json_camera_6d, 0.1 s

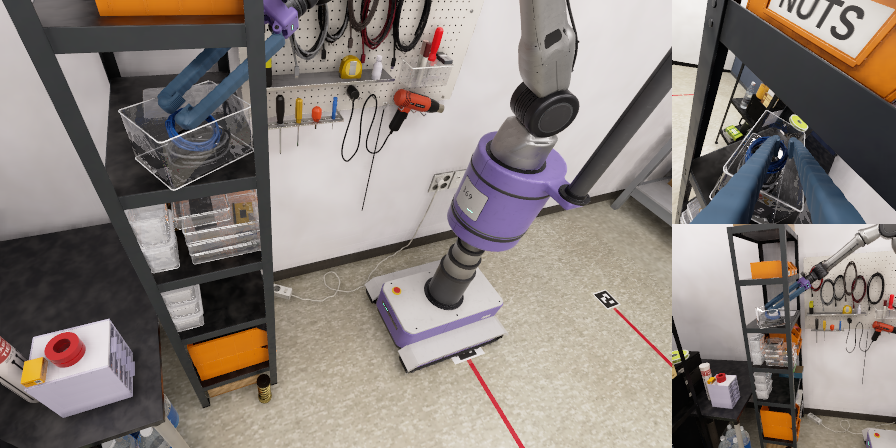R -318 -234 744, -70 71 -7, -71 -70 -1, 20. Camera 1119, 10 -69 -72
{"arm": {"position": [-0.318, -0.234, 0.744], "rotation": [0.050, -0.044, -0.998, -0.715, -0.699, -0.005], "gripper": 0.020}}

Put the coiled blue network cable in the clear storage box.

{"arm": {"position": [-0.317, -0.234, 0.744], "rotation": [0.048, -0.043, -0.998, -0.715, -0.699, -0.004], "gripper": 0.000}}
